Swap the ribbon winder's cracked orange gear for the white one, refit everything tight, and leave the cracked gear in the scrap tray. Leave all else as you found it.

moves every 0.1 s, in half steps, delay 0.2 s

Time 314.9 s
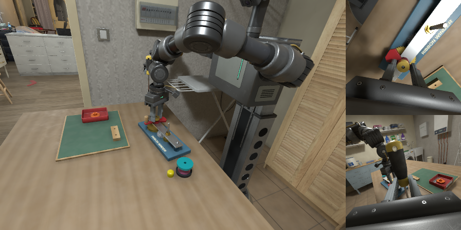C528 R473562484485505401401500515026e514534604 L490598421500600500459500409038e522503375

L500500503500384500500
L499500502500384500500e497512500
L499500502500384500500e499500504
L500500500498384499500
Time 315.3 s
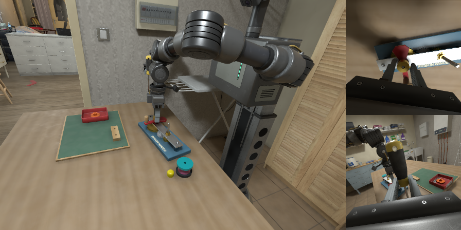C528 R473562484485505401401500515026e514534604 L490598421500600500536500407038e521506374

L502500501500382500500e499502502
L500500500500384500500e500498500
L498498499500384500500
L500500500500384500500e499498504
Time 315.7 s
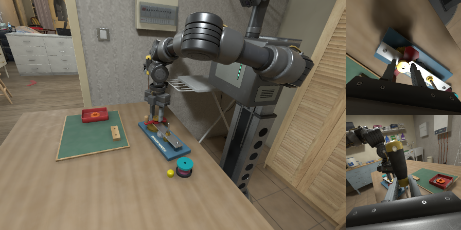C528 R473561484485505401401500515026e514534604 L490598422500600500592500460038e521506374

L500500500500384500500
L500498500500408500500
L500500500501448498500
hold
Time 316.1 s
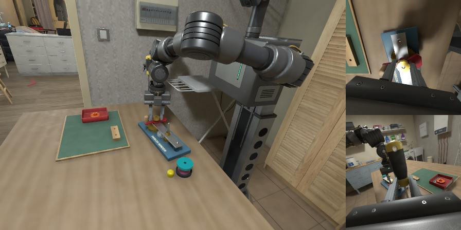C528 R473562484485505401401500515026e514534604 L490598422500600500595500532038e521508374

hold
L501500498500502500462
hold
hold
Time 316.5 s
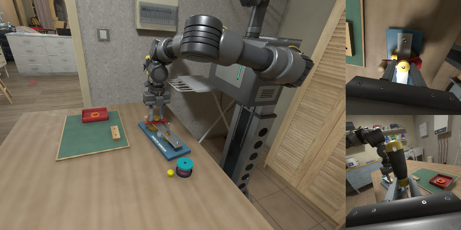C528 R473562484485505401401500515026e514534604 L490598421500600500592500539038e521508373

L500500500
L500500500500522500500e501488506
L500500500499560502500
L500500500499594502500
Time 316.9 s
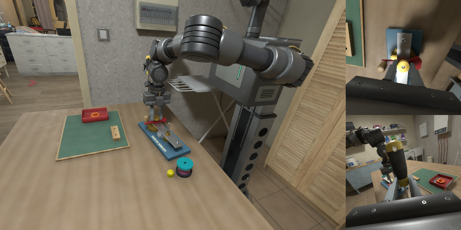C528 R473561484485505401401500515026e514534604 L490598421500600500594500535031e521508374

L500500500500610500500
L500500500500612500500e504474512
L501500498502610501500
L501500498502610501500
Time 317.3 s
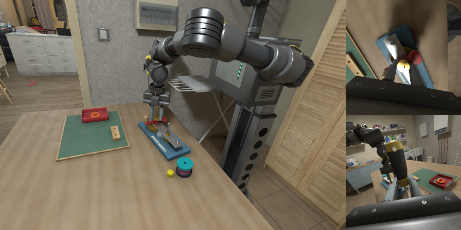C528 R473562484485505401401500515026e514534604 L490598421500600500595500469031e521503375

L501500498500610500500
L501500498500610500500
L501500498502610501500e505474513
L501500498502610501500
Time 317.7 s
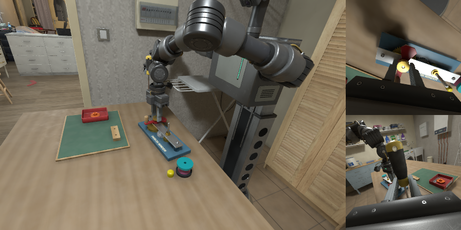C528 R473562484485505401401500515026e514534604 L490598421500600500549500413031e522499377

L501500498500610500500
L501500498500610500500
L501500498502610501500
L501500498502612501500e506474519
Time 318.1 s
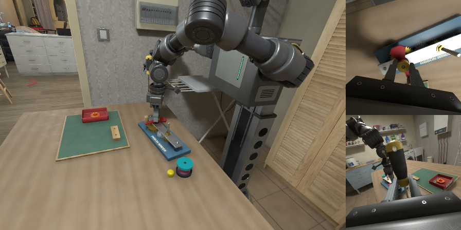C528 R473562484485505401401500515026e514534604 L490598421500600500478500402031e523495380

L500500500500610500500e503486510
L500500500500608500500
L500500500500610500500e500500500
L500500500500592500500e500502497
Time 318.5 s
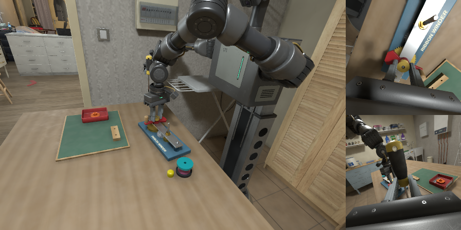C528 R473562484485505401401500515026e514534604 L490598421500600500419500442031e524492382

L500500500500550500500
hold
hold
hold
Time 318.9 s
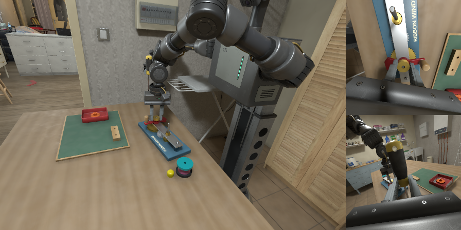C528 R473562484485505401401500515026e514534604 L490598421500600500402500480029e524492382

L501500498500528500500
L501500498500552500500
L500500500500546500500
L500500500500526500500
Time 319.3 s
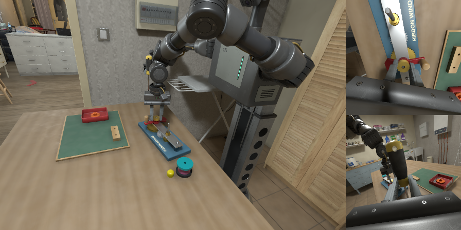C528 R473562484485505401401500515026e514534604 L490598421500600500400500494030e524491383

hold
hold
L500500500500504500514
hold
hold
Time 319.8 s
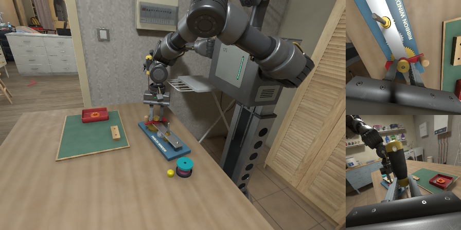C528 R473562484485505401401500515026e514534604 L490598421500600500400500504030e524491383

hold
hold
hold
L503478500
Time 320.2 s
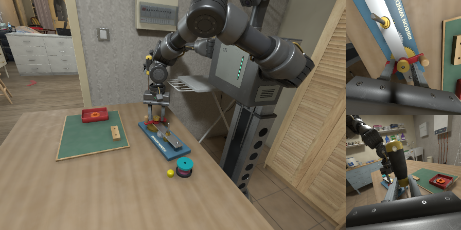C528 R473562484485505401401500515026e514534604 L490598421500600500400500505044e524491383

L505456493500496500503
L515444469500476500500
L530454438500452500512
L542478410500430500500
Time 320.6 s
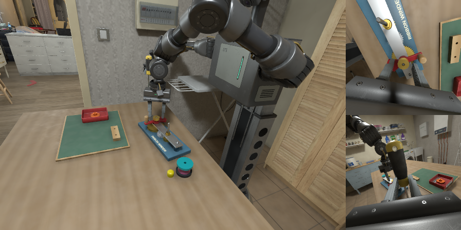C528 R473562484485505401401500515026e514534604 L491592419500600500400500500047e527486381

L551502394500418500508
L553520391501414498500
L552522392501414498509e546536383
L552522392500414500500e554536389
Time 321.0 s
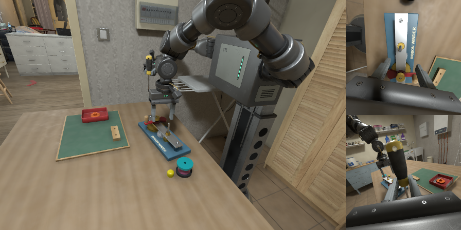C528 R473562484485505401401500515026e514534604 L500590400500600500413500451067e535486361

L553522391498412499500e560532398
L554522389498412499500e568544398
L554520393500414500500e575548401
L549520400500420500500
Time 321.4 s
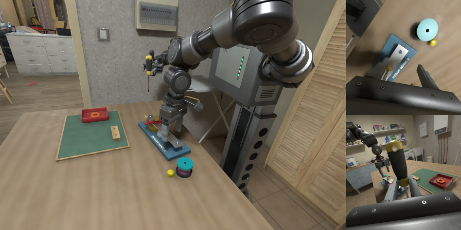C528 R473561484485505401401500515026e514534604 L510595379500600500455500411076e546493340

L543522413500430500500e568538433
L529524442498454499500e542542454
L515526469498476499500
R499500502498500499500 L504520491
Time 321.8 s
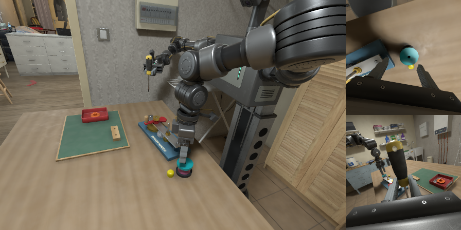C528 R473561484485505401401500515026e514534604 L519599362500600500500500400076e560502326

L500510497500498500500
L500504500
hold
R501500498
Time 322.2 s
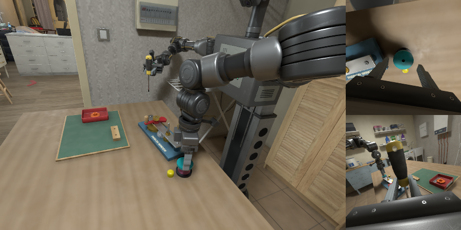C528 R473562484485504401401501515026e514534604 L519602361500600500504500400076e560505324

hold
hold
L502516501
L503536502
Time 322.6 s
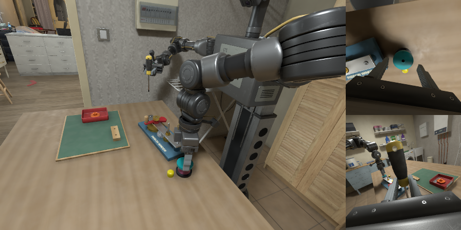C528 R473562484485504401401501515026e513534603 L519602361500600500504500400076e560505325

L504554501
L503556500
L500546500
L500532500
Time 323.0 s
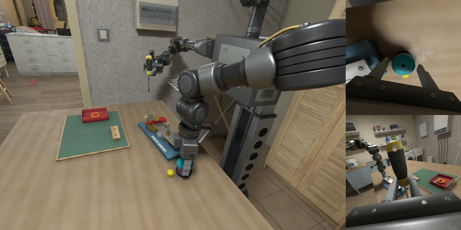C528 R473562484485504401401501515026e513534603 L520610361500600500504500400076e558511324

L500516500
L502506501
hold
L500498500500500500460
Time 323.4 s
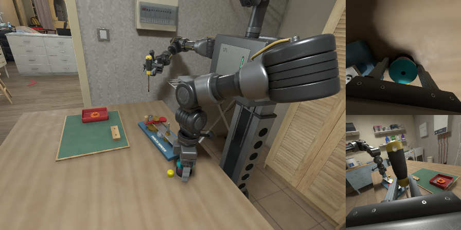C528 R473562484485504401401501515026e513534603 L520615361500600500504500400076e557514324

L500498500500500500460
L500500500500500500460
L500500500500500500460
L500500500500500500460
L500500500500500500490
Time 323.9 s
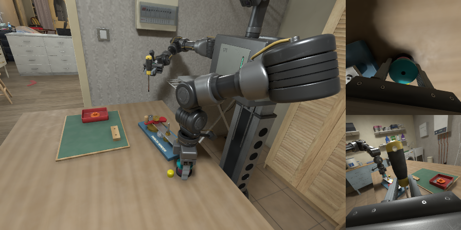C528 R473562484485504401401501515026e513534603 L520615361500600500504500400059e557514324

L500500500500500500490
L500500500500500500490
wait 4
L500486500
L500468500
L502446501
L502432501
L497424508e509448509
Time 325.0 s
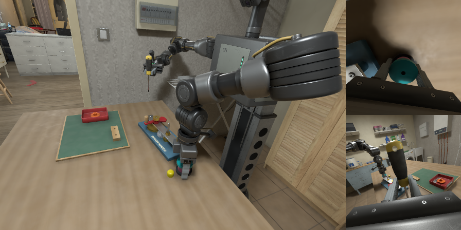C528 R473562484485504401401501515026e513534603 L520611361500600500504500400059e558510324

L493424517e500446517
L486434534e486450527
L478448551
L473458562
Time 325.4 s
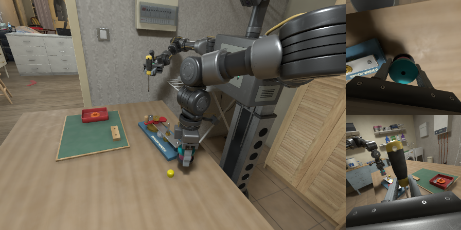C528 R473562484485504401401500515026e513534603 L519597363500600500504500400059e559500326

L471466568
L471470568
L472472571
L472470571
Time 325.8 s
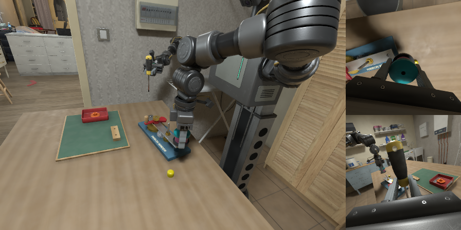C528 R473562484485504401401501515026e513534603 L514589375500600500504500400059e551495335

L470470570
L471472568e464472558
L472478566e465478556
L478498555
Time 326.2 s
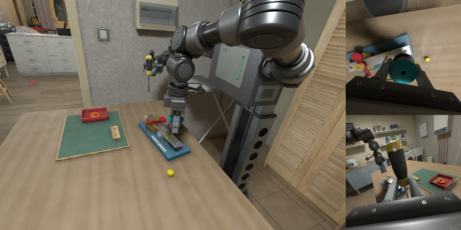C528 R473562484485504401401501515026e513534603 L508583389500600500504500400059e543491345

L483518542
L490530520
L495528507
L500518500
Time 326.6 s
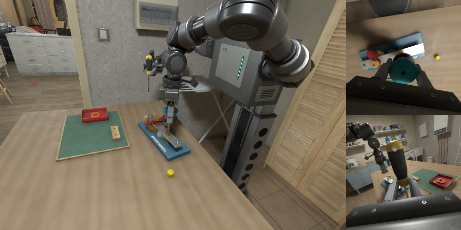C528 R473562484485504401401501515026e513534603 L504584399500600500504500400059e537492353

hold
hold
hold
hold
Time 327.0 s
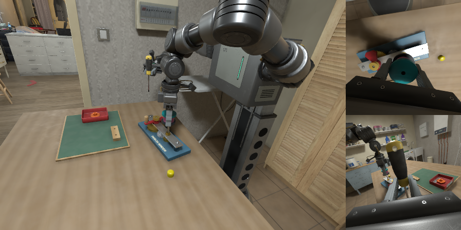C528 R473562484485504401401501515026e513534603 L503587399500600500504500400059e536494353

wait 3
L501504498500498500500
L501510498
L501516498
L501516498
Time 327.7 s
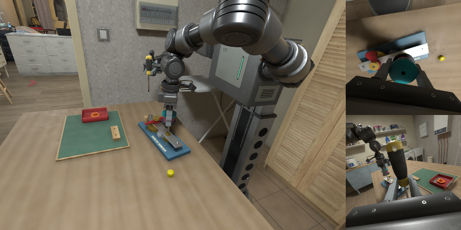C528 R473562484485504401401501515026e513534603 L503587399500600500505500400059e536494352

L501514498
L500510500
hold
hold
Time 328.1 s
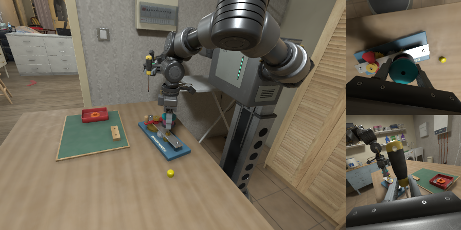C528 R473562484485504401401501515026e513534603 L504590399500600500505500400059e535496352

hold
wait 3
L502508501
L502518501
L502528501
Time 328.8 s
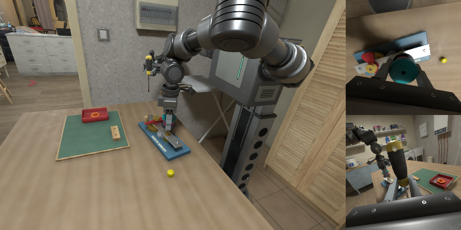C528 R473562484485504401401501515026e513534603 L504591399500600500505500400059e535497352

L500530500
L500528500
L502526501
L500520500
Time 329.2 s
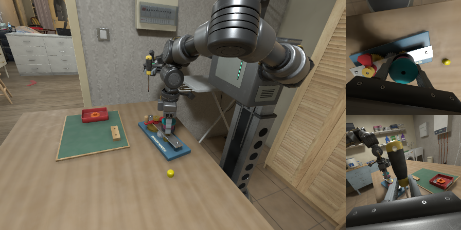C528 R473562484485504401401501515026e513534603 L504597399500600500505500400059e533501352

L501514498
L501506498
hold
hold
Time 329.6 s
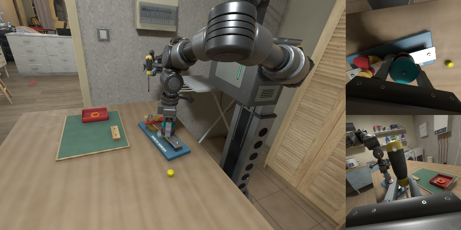C528 R473562484485504401401500515026e513534603 L504599399500600500505500400059e533503352

hold
L498504499500502500500
L500504497500512500500
L500504497500518500500
L502504497500506500500
L502504497500486500500
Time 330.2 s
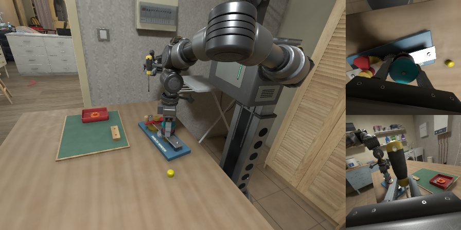C528 R473562484485504401401500515026e513534603 L504599399500600500500500400059e533503352

L502504497500472500500e500500500
L503504500500472500500
L503504500500492500500
L503504502500514500500
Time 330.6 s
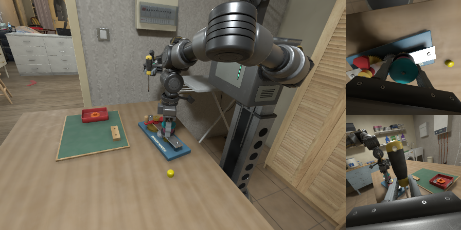C528 R473562484485504401401500515026e513534603 L504599399500600500509500400059e533502352

L502504501501528498500
L502504501501528498500
L499502502500508500500
L499498502500486500500
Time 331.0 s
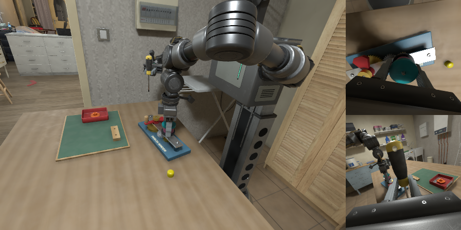C528 R473562484485504401401501515026e513534603 L504600399500600500501500400059e532503352

L499498502500472500500
L498498499500472500500
L498498499500492500500
L498500499500512500500
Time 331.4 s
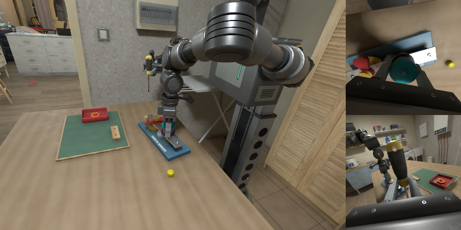C528 R473562484485504401401501515026e513534603 L504600399500600501509501400059e532503352

L501500498500516500500
hold
hold
hold
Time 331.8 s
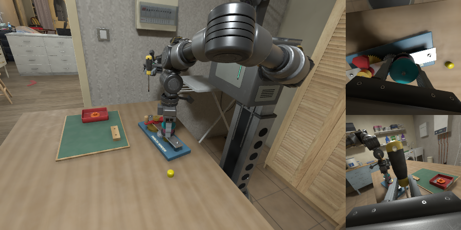C528 R473562484485504401401501515026e513534603 L504600399501600501506501400059e532503352

L500504500
L500508500
L500508500
hold
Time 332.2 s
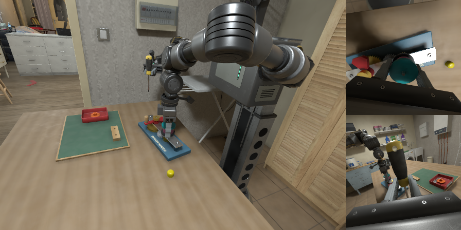C528 R473562484485504401401501515026e513534603 L504601399501600501506501400059e532504352

hold
L500502500500500500517
hold
hold
hold
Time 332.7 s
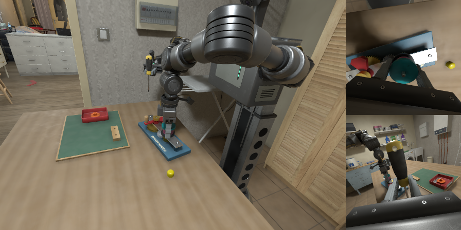C528 R473562484485504401401501515026e513534603 L504601399501600501506501400066e532504352

hold
hold
L500478500
L500456500
L500426500e522442501
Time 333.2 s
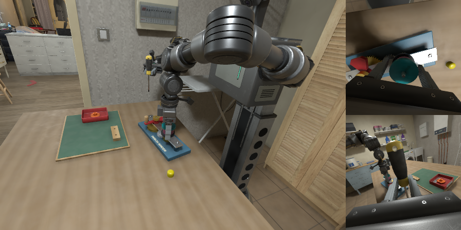C528 R473562484485504401401501515026e513534603 L504600399501600501506501400076e532504352

L503410495
L503412478499492502500
L505436455500484500481
L507486424500474500500
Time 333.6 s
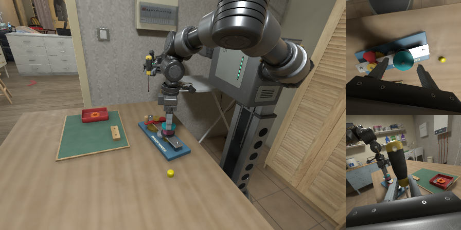C528 R473562484485504401401501515026e514534603 L504584398500600500507500400076e538492351

L508530405500468500469
L510558397498466499500
L509564394498464499492e536544440
L510560397500464500500e539540445
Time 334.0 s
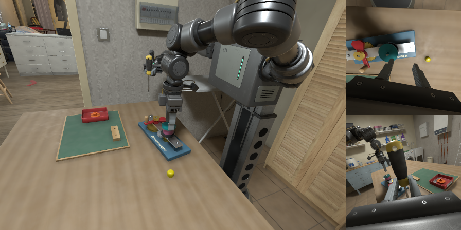C528 R473562484485504401401501515026e514534604 L505587381500600500526500404045e545495340

L510560399500464500500
L508562413500470500500
L507562429499476502500
L504552456499486502500
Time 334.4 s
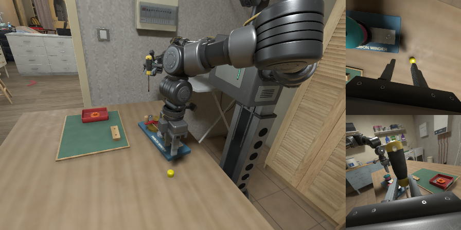C528 R473562484485504401401501515026e514534603 L507599362500600501548500412042e553504330

L503536482499494502500
L500522497
L500512500
hold
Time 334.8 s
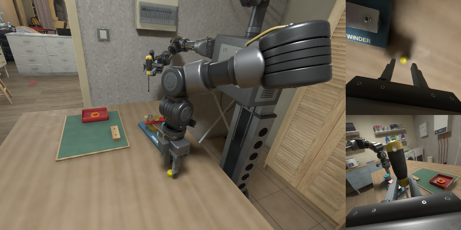C528 R473562484485504401401501515026e514534603 L508607356500600500554500416042e554510327

hold
hold
hold
hold
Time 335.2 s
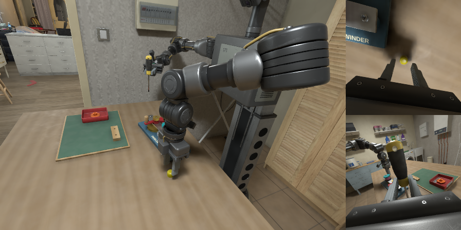C528 R473562484485504401401501515026e514534603 L508608356500600500554500416042e554510327

hold
L502514501
L503528502
L503534500
L501528498
L500516500
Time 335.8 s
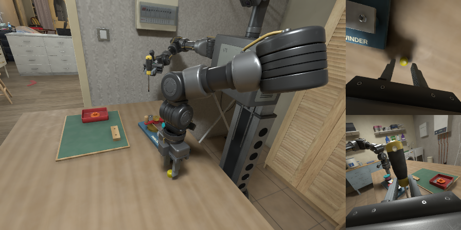C528 R473562484485504401401501515026e513534603 L508611356500600500554500416042e553513327

L500506500500498500500
hold
L500500500500500500460
L500500500500500500460
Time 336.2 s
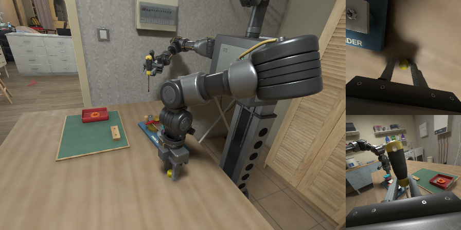C528 R473562484485504401401501515026e513534603 L508614356500600500554500416042e553514327

L502500501500500500460
L502500501500500500460
hold
hold
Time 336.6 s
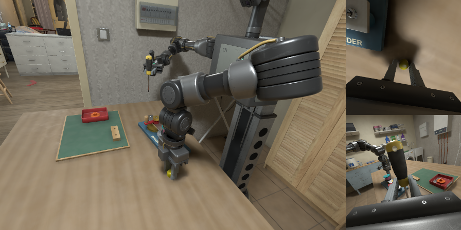C528 R473562484485504401401501515026e514534603 L508614356500600500554500416023e553514327

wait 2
L499482509
L498464523
L496444551e485456521
L494434574
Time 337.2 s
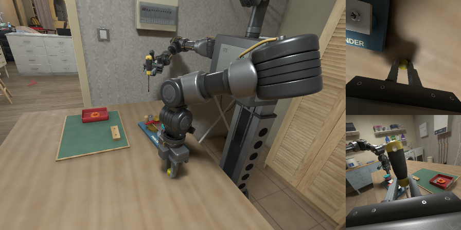C528 R473562484485504401401501515026e513534603 L508611358500600500554500416023e553513328

L491424589
L491424592
L493424593
L494426591
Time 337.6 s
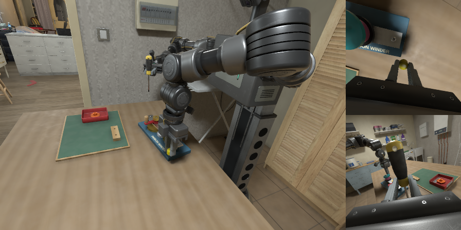C528 R473562484485504401401501515026e513534603 L506597374499600500554500416023e547503335

L494426591
L493434586
L493462571e474468550
L496496554
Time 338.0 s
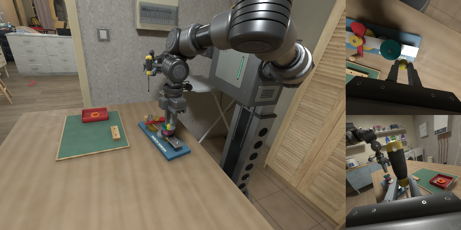C528 R473562484485504401401501515026e513534603 L505583391500600500554500416023e541493346

L498522530
L499530512
L499522502
hold
